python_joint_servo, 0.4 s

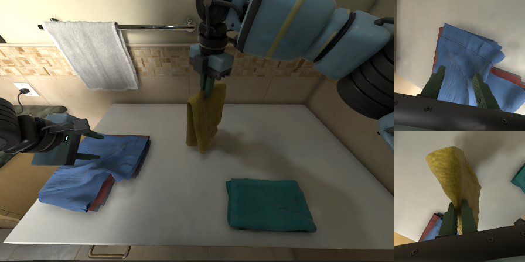R joints 137 10 -86 67 -79 97 -75, 587 -27 1047, 7 7 -99, -73 -68 -10, 9. L joints 87 72 -43 137 71 -88 -32, 451 300 947, 48 -8 -88, -88 0 -48, 49. Torso joints 356. Base. Head 0 46. Camera 212 0 1259, 70 0 -72, 0 -100 0
right.servo_j([2.390, 0.180, -1.505, 1.172, -1.380, 1.684, -1.304])
right.gripper.move(0.009)
left.servo_j([1.520, 1.255, -0.758, 2.396, 1.247, -1.541, -0.564])
left.gripper.move(0.049)
torso.move(0.356)
base.move(0.000, 0.000, 0.000)
head.move(0.001, 0.798)

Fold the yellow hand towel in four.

right.servo_j([2.401, 0.102, -1.532, 1.064, -1.425, 1.641, -1.063])
right.gripper.move(0.004)
left.servo_j([1.519, 1.256, -0.758, 2.396, 1.248, -1.540, -0.565])
